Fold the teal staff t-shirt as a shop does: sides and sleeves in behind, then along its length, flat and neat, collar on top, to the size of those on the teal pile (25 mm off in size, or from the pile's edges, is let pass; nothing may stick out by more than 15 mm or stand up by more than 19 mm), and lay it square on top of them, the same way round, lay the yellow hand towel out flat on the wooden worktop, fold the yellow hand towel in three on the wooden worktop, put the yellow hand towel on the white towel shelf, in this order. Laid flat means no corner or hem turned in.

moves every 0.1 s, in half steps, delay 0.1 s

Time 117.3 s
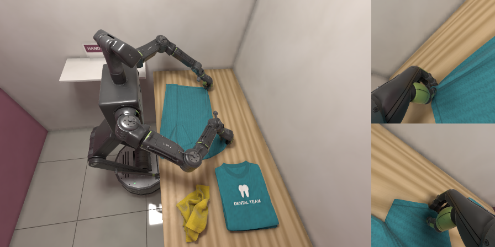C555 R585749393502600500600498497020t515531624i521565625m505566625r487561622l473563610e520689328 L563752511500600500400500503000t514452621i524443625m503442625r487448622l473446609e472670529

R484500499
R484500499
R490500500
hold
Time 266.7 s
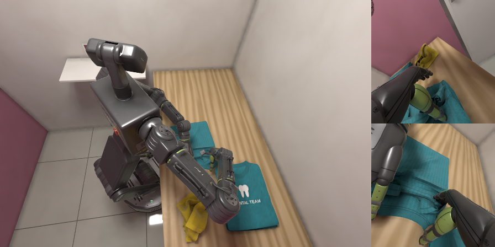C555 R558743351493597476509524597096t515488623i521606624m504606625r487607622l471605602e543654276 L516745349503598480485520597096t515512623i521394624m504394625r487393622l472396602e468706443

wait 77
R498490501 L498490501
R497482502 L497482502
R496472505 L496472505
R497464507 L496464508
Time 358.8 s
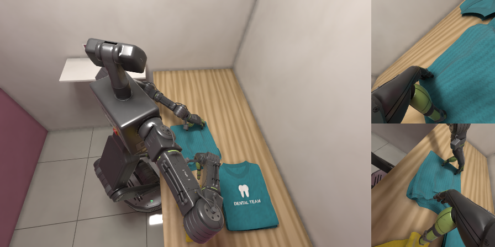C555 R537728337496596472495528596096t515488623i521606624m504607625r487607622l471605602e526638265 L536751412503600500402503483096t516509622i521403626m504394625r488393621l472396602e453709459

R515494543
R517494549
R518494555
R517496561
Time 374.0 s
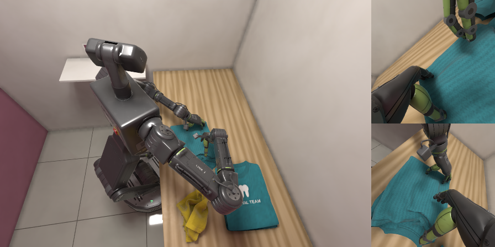C555 R546727366496596472496528596096t515488623i521606624m504607625r487607622l471605602e548658283 L536751412503600500402503483095t516508623i521403627m504394625r488393621l472396602e453709459

Li501500500
hold
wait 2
Li500500499
hold
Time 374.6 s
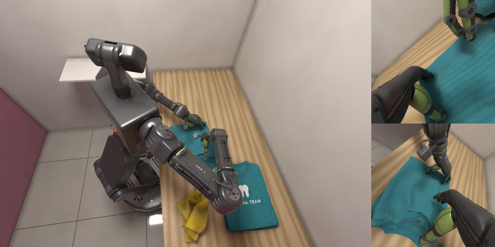C555 R546727366496596472496528596096t515488623i521606624m504607625r487607622l471605602e548658283 L536751412503600500402503483096t516508623i521402626m504393625r488393621l472396602e453709459

Li500499499
hold
Li500502501
R497500499 Li500503501
R497504499 Li500504501
R498508497 Li500504501
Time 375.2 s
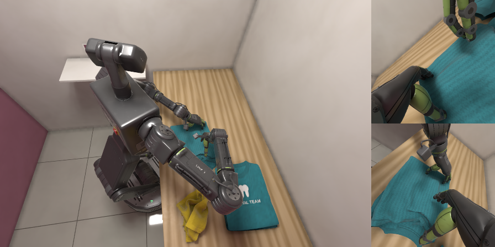C555 R546727365496596472496528596096t515488623i521606624m504607625r487607622l471605602e548658283 L536751412503600500402503483096t516508623i521402626m504393625r488393621l472396602e453709459

R497512492
R498518489500498500500 Li500504501
R498522487 Li500505501
R500522486
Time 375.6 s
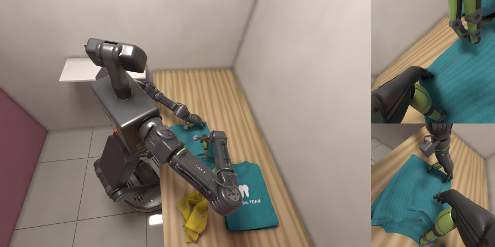C555 R546730364496596472495528596096t515488623i521606624m504607625r487607622l471605602e547658282 L536751412503600500402503483096t516509623i521402626m504394625r488393621l472396602e453709459

R498524482
R498524482 Li500505501
R498522482 Li500506501
R499522484
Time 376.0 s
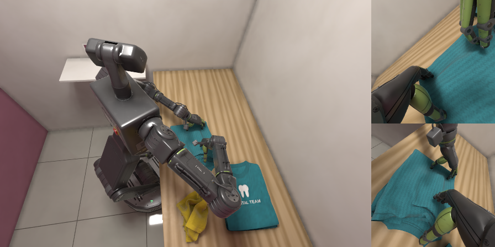C555 R546737359496596472495528596096t515488623i521606624m504607625r487607622l471605602e546658280 L536751412503600500402503483095t516509623i521403626m504394625r488393621l472396602e453709459

R498524482502500499500
R498522482
R496520481
R495518479
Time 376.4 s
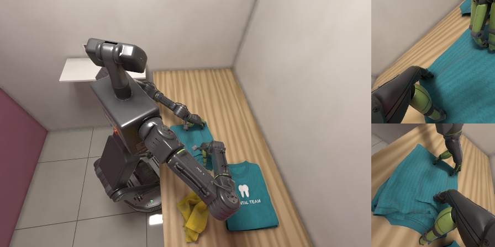C555 R546741356496596473495527596096t515488623i521606624m504607625r487607622l471605602e544657278 L536751412503600500402503483095t516509623i521403626m504394625r488393621l472396602e453709459

R496512476
R496506473
R495502472
R493500468
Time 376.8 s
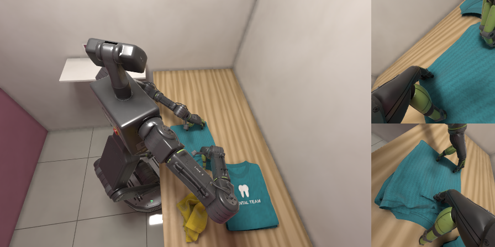C555 R546744350497596473495527596096t515488623i521606624m504607625r487607621l471605602e542654275 L536751412503600500402503483095t516509623i521403626m504394625r488393621l472396602e453709459

R493500468 Lm500499500
R491500470
R490498471
R489498473
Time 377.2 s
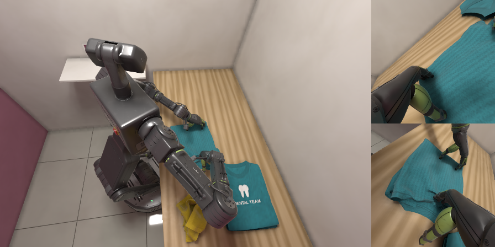C555 R544744343497596473495527596096t515488623i521606624m504607625r487607621l471605602e538649272 L536751412503600500402503483095t516509623i521403626m504394625r488393621l472396602e453709459

R486498473
R486498473
R486498473
R488498475
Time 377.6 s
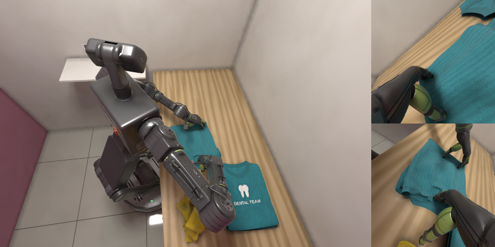C555 R542744337497596473495527596096t515488623i521606624m504607625r487607621l471605602e535645270 L536751412503600500402503483095t516509623i521403626m504394625r488393621l472396602e453709459

R487500477
R489500483
R492500488
R494498492
